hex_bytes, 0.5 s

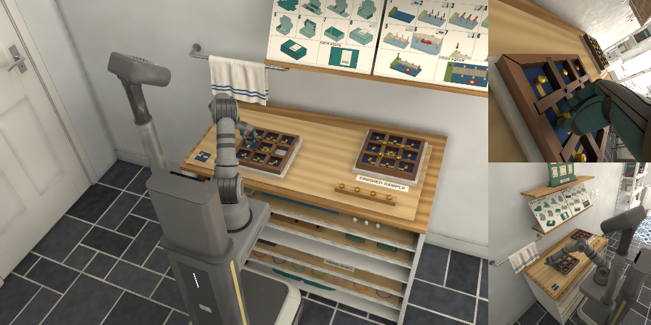R -115 1281 1495, 3 99 -13, 99 -4 -13, 6, tips 12 30 105, 18 49 106, 3 48 106. Base. Camera 1341, -7 68 73, 99 11 0

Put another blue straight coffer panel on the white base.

7EF80687D86C8C57FCFFF800800800800800800800800800800800800
